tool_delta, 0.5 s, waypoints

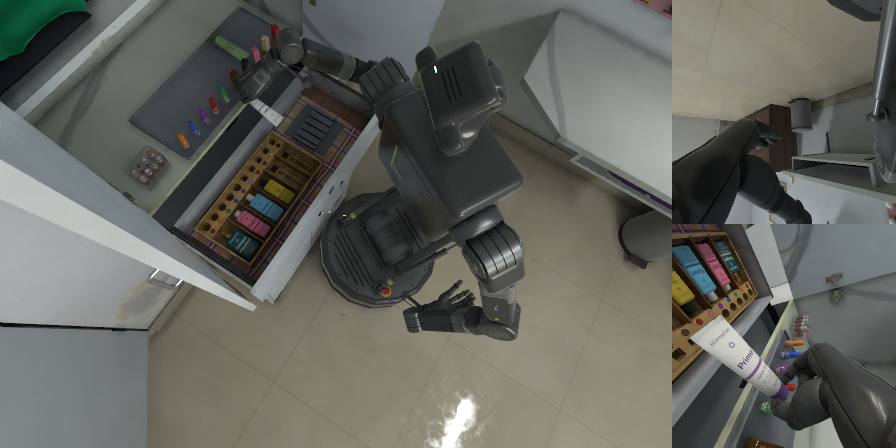R -206 996 722, -47 84 27, -55 -4 -83, 9, tips 15 30 124, 15 64 125, 7 45 63, -10 43 56, -22 42 51. L 545 1269 163, 71 -34 62, -57 -80 22, 96, tips 15 12 123, 21 -106 124, 4 -106 125, -13 -107 122, -28 -104 102. Base. Camera 1815, 7 95 29, 100 -7 0

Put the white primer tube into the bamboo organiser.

R681492558501498495491t502523492i504477492m500500500r500500500l500500500 L500500500500500500500 B500500500
